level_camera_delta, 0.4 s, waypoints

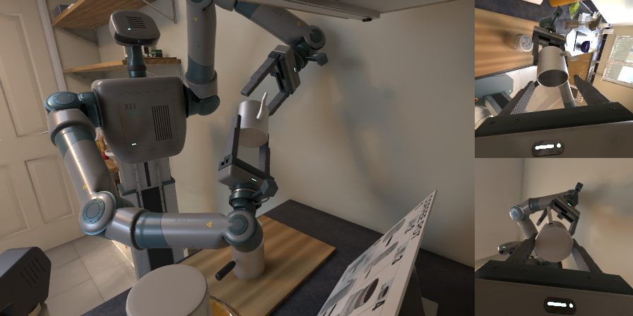R 27 144 663, 12 -63 77, 73 58 36, 85. L 40 94 719, -65 61 -44, -33 -76 -57, 103. Camera 509, -2 31 95, 100 5 0

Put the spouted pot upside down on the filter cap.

R499522489473500505485 L524486506509502492500
